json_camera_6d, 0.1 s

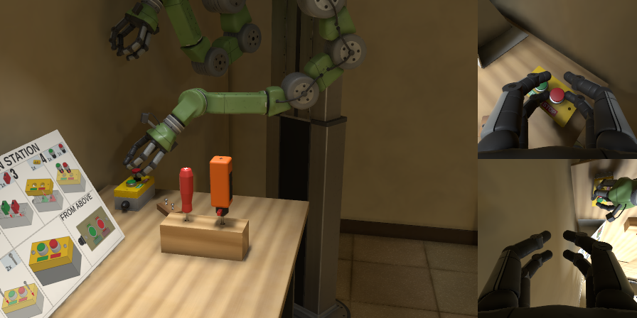R -333 -310 1507, -48 86 -15, 85 41 -34, 18, tips 18 -17 147, 18 17 146, -18 17 147, -18 -17 147. L -296 23 1474, -68 73 -9, -42 -29 86, 19, tips 19 17 147, 18 -18 147, -18 -19 147, -18 20 147. Base. Camera 579, 0 -95 -31
{"right": {"position": [-0.333, -0.310, 1.507], "rotation": [0.228, 0.289, 0.930, 0.845, 0.415, -0.336], "gripper": 0.018, "thumb": [0.018, -0.017, 0.147], "index": [0.018, 0.017, 0.146], "middle": [-0.018, 0.017, 0.147], "ring": [-0.018, -0.017, 0.147]}, "left": {"position": [-0.296, 0.023, 1.474], "rotation": [-0.601, -0.620, -0.505, -0.424, -0.288, 0.859], "gripper": 0.019, "thumb": [0.019, 0.017, 0.147], "index": [0.018, -0.018, 0.147], "middle": [-0.018, -0.019, 0.147], "ring": [-0.018, 0.020, 0.147]}, "base": [0.000, 0.000, 0.000]}

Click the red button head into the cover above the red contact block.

{"right": {"position": [-0.333, -0.309, 1.507], "rotation": [0.229, 0.290, 0.929, 0.846, 0.414, -0.337], "gripper": 0.018, "thumb": [0.018, -0.017, 0.147], "index": [0.018, 0.017, 0.147], "middle": [-0.018, 0.017, 0.147], "ring": [-0.018, -0.017, 0.147]}, "left": {"position": [-0.295, 0.026, 1.475], "rotation": [-0.602, -0.619, -0.504, -0.424, -0.287, 0.859], "gripper": 0.019, "thumb": [0.019, 0.017, 0.147], "index": [0.018, -0.017, 0.147], "middle": [-0.018, -0.001, 0.140], "ring": [-0.018, 0.001, 0.140]}, "base": [0.000, 0.000, 0.000]}
